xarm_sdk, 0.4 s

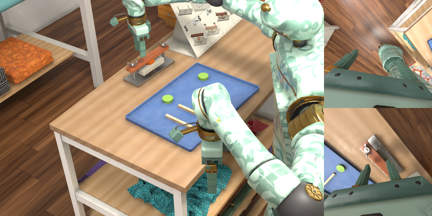R 622 -416 117, 0 1 -100, 44 -90 -1, 45. L 351 319 220, 0 0 -100, 0 -100 0, 110. Base. Camera 347 1202 1098, 10 -79 -61, -99 -8 -6
right.set_servo_cartesian([621.8, -415.8, 117.3, -179.7, -0.1, 25.9])
right.set_gripper_position(351)
left.set_servo_cartesian([350.8, 319.5, 219.5, 179.9, 0.1, 0.1])
left.set_gripper_position(850)
base.move(0.0, 0.0, 0.0)

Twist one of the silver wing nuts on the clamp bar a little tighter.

right.set_servo_cartesian([608.3, -433.8, 116.1, -179.7, -0.1, 43.5])
left.set_servo_cartesian([350.6, 319.5, 219.6, 179.9, 0.1, 0.1])
